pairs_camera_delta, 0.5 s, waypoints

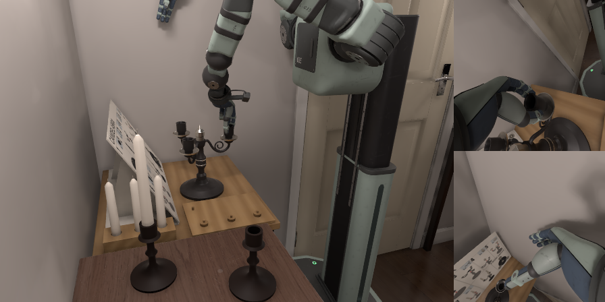R -196 -426 983, -25 97 -2, -36 -7 93, 81, tips 13 -10 103, 18 89 104, 3 90 105, -11 90 102. L 5 -70 997, 1 93 38, -22 37 -90, 30, tips 12 -19 104, 20 -61 105, 5 -61 105, -8 -34 49. Base. Camera 515, -1 -93 -38

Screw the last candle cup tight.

R: position x=+0 y=+0 z=+0 | L: position x=+1 y=+0 z=+0 rotation rx=-0.4 ry=-53.5 rz=-21.6 grip=+5 thumb thumb_x=+0 thumb_y=+2 thumb_z=+1 index index_x=+0 index_y=-2 index_z=+0 middle middle_x=+0 middle_y=-3 middle_z=+0 ring ring_x=+0 ring_y=+0 ring_z=+4 | base forward=+0 left=+0 turn_left=+0.0
